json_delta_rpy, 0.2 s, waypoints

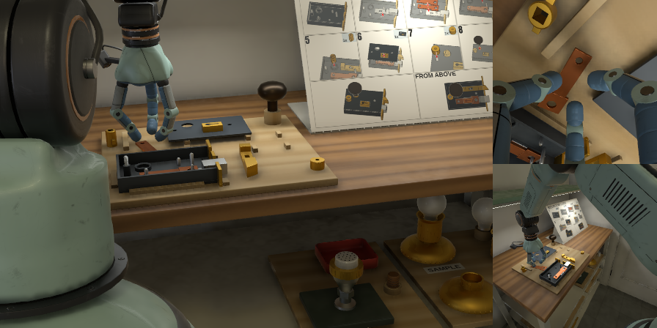R 554 57 43, 0 0 -100, 56 -83 0, 29, tips 0 -23 146, 20 11 146, -19 11 146. Base. Camera -511 -247 424, 92 12 -38, 12 -99 -3

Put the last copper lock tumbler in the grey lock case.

{"arm": {"position": {"x": -1.3, "y": 0.5, "z": -10.0}, "thumb": {"thumb_x": 0.0, "thumb_y": 0.2, "thumb_z": 0.1}, "index": {"index_x": 0.3, "index_y": 0.3, "index_z": 0.1}, "middle": {"middle_x": -0.3, "middle_y": 0.3, "middle_z": 0.1}}, "base": {"forward": -0.1, "left": 0.0, "turn_left": 0.0}}
